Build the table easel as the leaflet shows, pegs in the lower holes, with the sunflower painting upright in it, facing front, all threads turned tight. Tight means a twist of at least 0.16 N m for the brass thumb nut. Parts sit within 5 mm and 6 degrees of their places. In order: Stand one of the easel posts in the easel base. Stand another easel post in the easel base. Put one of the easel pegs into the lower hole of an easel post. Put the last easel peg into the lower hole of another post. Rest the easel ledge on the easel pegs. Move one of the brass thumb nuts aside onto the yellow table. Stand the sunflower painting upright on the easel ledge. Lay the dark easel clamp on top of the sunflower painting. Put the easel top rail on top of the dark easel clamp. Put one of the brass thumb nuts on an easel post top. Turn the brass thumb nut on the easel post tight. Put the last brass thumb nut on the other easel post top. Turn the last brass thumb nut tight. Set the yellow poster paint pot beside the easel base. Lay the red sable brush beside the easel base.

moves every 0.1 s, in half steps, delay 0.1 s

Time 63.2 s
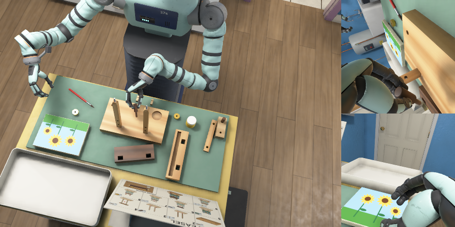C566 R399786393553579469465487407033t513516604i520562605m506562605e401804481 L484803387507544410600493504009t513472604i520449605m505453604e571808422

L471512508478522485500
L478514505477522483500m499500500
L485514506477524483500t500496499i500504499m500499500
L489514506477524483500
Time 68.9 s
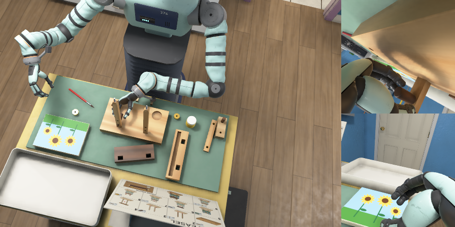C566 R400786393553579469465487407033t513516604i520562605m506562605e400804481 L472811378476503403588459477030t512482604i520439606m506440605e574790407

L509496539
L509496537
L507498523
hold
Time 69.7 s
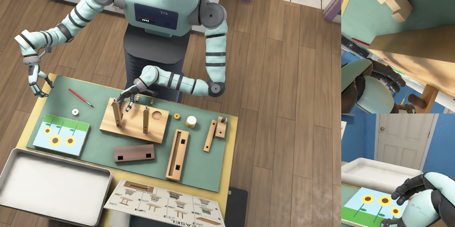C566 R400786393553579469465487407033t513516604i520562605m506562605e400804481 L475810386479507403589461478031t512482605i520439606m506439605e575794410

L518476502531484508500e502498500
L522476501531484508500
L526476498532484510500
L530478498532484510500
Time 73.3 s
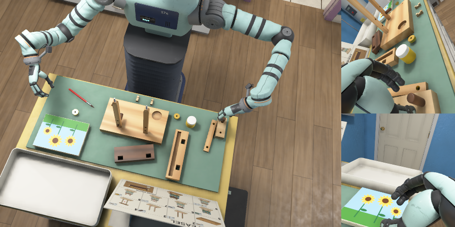C566 R400786393553579469465487407033t513516604i520562605m506562605e401804480 L588809379500600500595500531034t512484604i520437605m506438605e640753449

L498526502t500494500i500505500m500505500
L498524502t500488500i500510500m500511500
L498518502t500488500i500511500m500512500
Lt500498500i500501501m500501500
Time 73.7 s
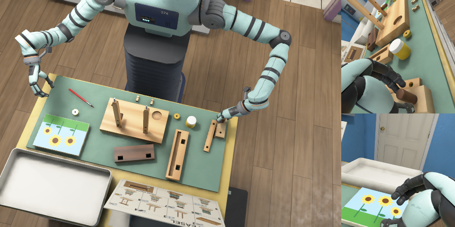C566 R400786393553579469465487407033t513516604i520562605m506562605e401804480 L588815379500600500595500530017t512475605i520445605m506446605e640758449

Lt501495499i499502500m500502499
Lt500498500i500503500m500502500
Lt500497499i500503499m500503499
Lt501495498i500503499m500504499
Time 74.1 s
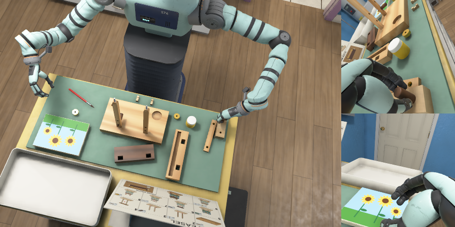C566 R400786393553579469465487407033t513516604i520562605m506562605e401804480 L588815379500600500595500531012t513473604i520448605m506448605e640758449

Lt501490497i499504499m499504499
Lm499504499
Lt501492498
Li499505498m500505498
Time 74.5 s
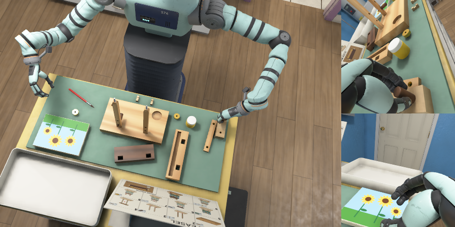C566 R400786393553579469465487407033t513516604i520562605m506562605e401804480 L588815379500600500595500531010t513470604i520448605m505449605e640758449

Lt500492497
hold
hold
hold
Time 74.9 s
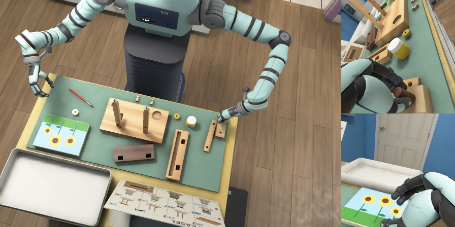C566 R400786393553579469465487407033t513516604i520562605m506562605e401804480 L588815379500600500595500531009t513471604i520448605m505450605e640758449

L500490502
L500480502
L500472502
L498468502
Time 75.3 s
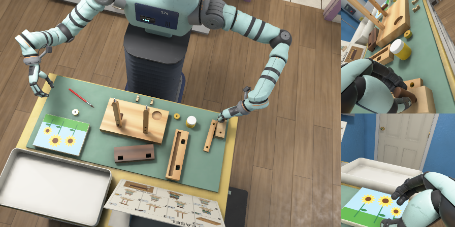C566 R400786393553579469465487407033t513516604i520562605m506562605e401804480 L588812379500600500595500531009t513471604i520448605m505450605e640756449

L498468502
L500470502
L501478504
hold
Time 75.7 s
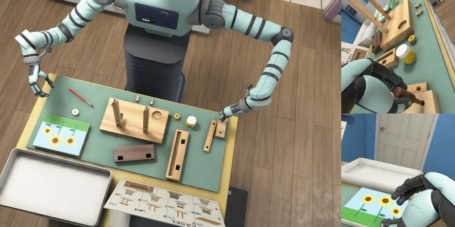C566 R400786393553579469465487407033t513516604i520562605m506562605e401804480 L588806379500600500595500530009t513471604i520448605m505450605e640752449

hold
hold
L478492503490506497500
L456486506477512495500
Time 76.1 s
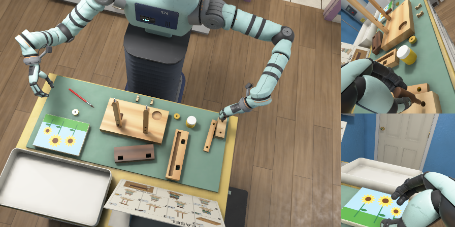C566 R400786393553579469465487407033t513516604i520562605m506562605e401804480 L586806379501600497596500529009t513471604i520448605m505450605e640751449

L447484507471514492500
L443484508469516492500
L439484508467518494500
L441486508467516494500
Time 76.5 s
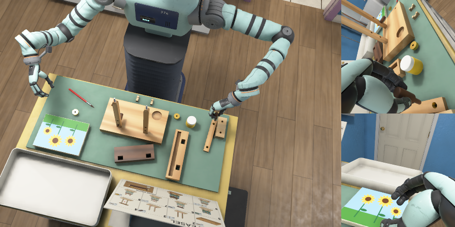C566 R400786393553579469465487407033t513516604i520562605m506562605e401804480 L574803380504596473599500517009t513471604i520448605m505450605e640752449

L441488508467516492500
L440490506469516492500
L440492506469516492500
L443494508467518492500
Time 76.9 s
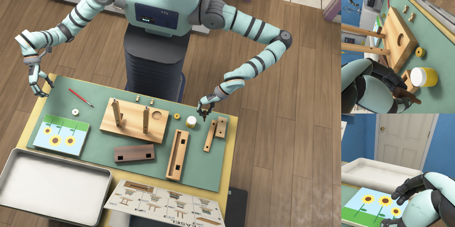C566 R400786393553579469465487407033t513516604i520562605m506562605e401804480 L561801380505587450600497505009t513471604i520448605m505450605e639757446

L443496508467518494500
L442498506469516494500
L444500506469516494500t499492498i500504499
L444502506469516494500
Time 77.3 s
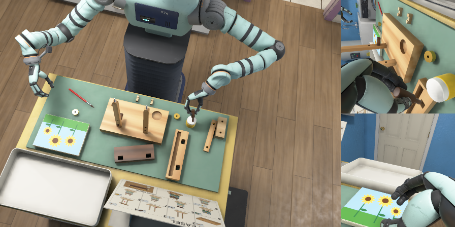C566 R400786393553579469465487407033t513516604i520562605m506562605e401804480 L548801380501572430599492494009t513471604i520448605m505450605e634770441

L445504508469516492500
L443506508469516492500e460576485
L442508506467516492500
L442510506467516492500
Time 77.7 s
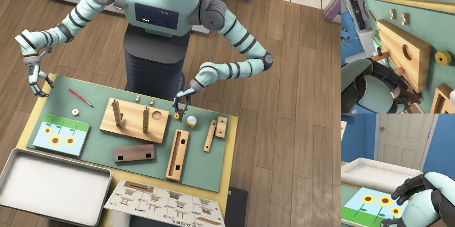C566 R400786393553579469465487407033t513516604i520562605m506562605e401804480 L533802381494550414597483484009t512471604i520449605m505450605e626786438

L442512506469516492500
L444514506469516492500
L444518506467518494500
L444518504467518494500
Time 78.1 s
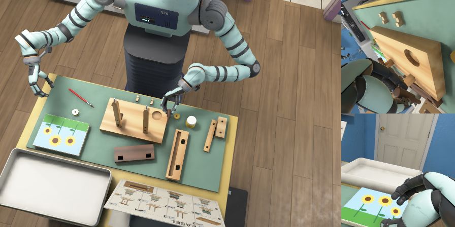C566 R400786393553579469465487407033t513516604i520562605m506562605e401804480 L522805381486531406594474478009t512471604i520449605m505450605e617798438

L444520504469516492500
L446520503469516492500t502492497i499504499
L450518501471516494500
L455516498475514493500
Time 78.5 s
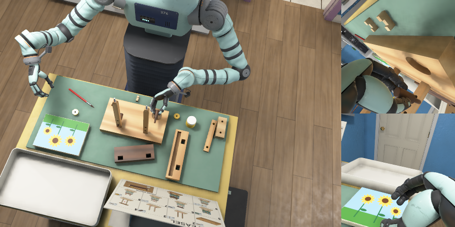C566 R400786393553579469465487407033t513516604i520562605m506562605e401804480 L509809382476509403589463474009t512471604i520448605m505450605e608805438

L468510488483508496500
L483504480492504499500
L494498487
hold
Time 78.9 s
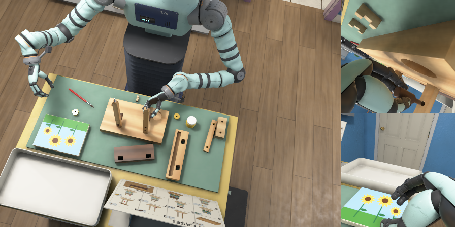C566 R400786393553579469465487407033t513516604i520562605m506562605e401804480 L504811378472501404588459474009t513470604i520448605m505450605e604806436

hold
hold
L500498498
L499498496
L501498496502502500500
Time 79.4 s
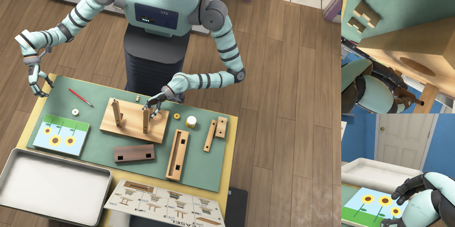C566 R400786393553579469465487407033t513516604i520562605m506562605e401804481 L504811378472502404588460474009t513470603i520448605m505450605e604806435

L501496496
L501496496
L501498494
L499498492
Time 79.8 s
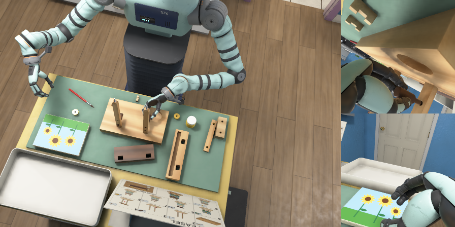C566 R400786393553579469465487407033t513516604i520562605m506562605e401804480 L503811377471503404587460473009t513470603i520448605m505450605e604805433

L499496494
hold
L502496500
hold
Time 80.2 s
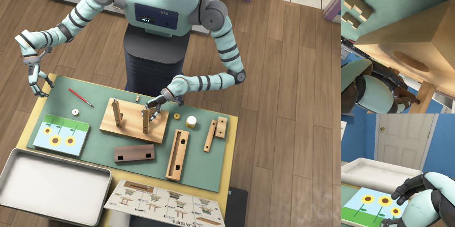C566 R400786393553579469465487407033t513516604i520562605m506562605e401804480 L503811375471503404587460473009t513470603i520448605m505450605e604804433

hold
L499498492
L498498482
L497496480
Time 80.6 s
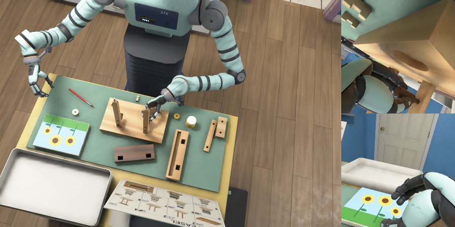C566 R400786393553579468465487407033t513516604i520562605m506562605e401804481 L503811374471503404587460473009t513470603i520448605m505450605e604804431

L498498482
L499496490
Lt500494499i499504499
Lt500498500i500501500m500501500
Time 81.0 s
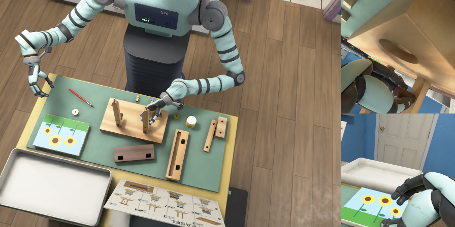C566 R400786393553579469465487407033t513516604i520562605m506562605e401804481 L502810371471503404587460472009t513470603i520448605m505450605e603803429

Lt500501500i500499500m500499500
Lt500501500m500498500
Lt500502500i500498500m500498500
Lt500503500i500497500m500497500
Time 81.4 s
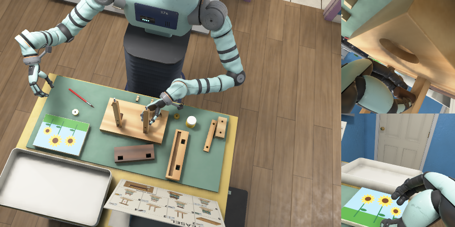C566 R400786393553579469465487407033t513516604i520562605m506562605e401804480 L502810371471503404587460473012t512472604i520447605m505448605e603803429

Lt500506500i500494500m500493500
Lt500508500i500494500m500493500
Lm500494500
Lt500505500
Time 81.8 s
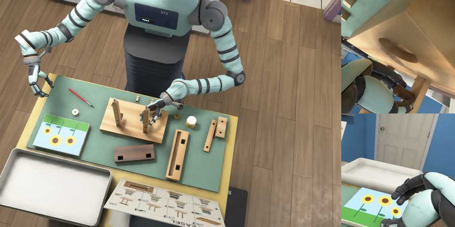C566 R400786393553579469465487407033t513516604i520562605m506562605e401804481 L502810370471503404587460473026t512479604i520441605m505441605e603803429

hold
hold
L503498504
L505498520
L509498535
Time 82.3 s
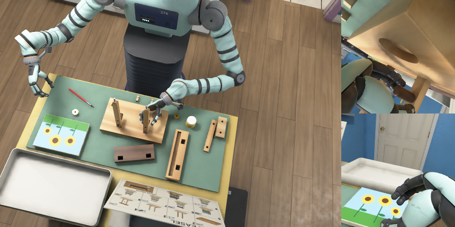C566 R400786393553579469465487407033t513516604i520562605m506562605e401804481 L502810371471503404587460473029t512482604i520440605m505440605e603803430

L510496541
L507496537
L505498522
hold
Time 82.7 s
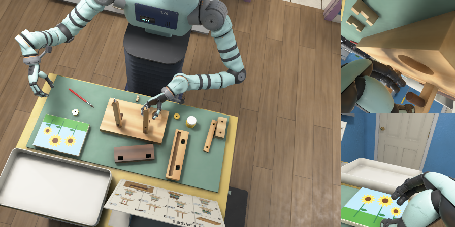C566 R400786393553579468465487407033t513516604i520562605m506562605e401804481 L504810379471503404587460473029t512482604i520440605m505440605e605805435

hold
L512482498509494509500
L524468495519488518500
L529462492523484521500
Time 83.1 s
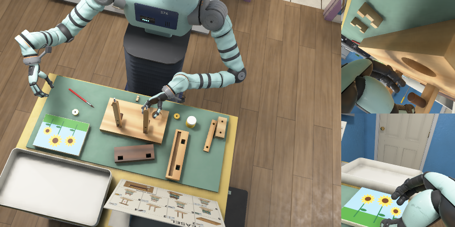C566 R400786393553579469465487407033t513516604i520562605m506562605e401804480 L506808378474506404590465473029t512482604i520440605m505440605e606805436

L531460492523484523500
L531460492523484523500
L529462492523484523500
L529462492523484523500
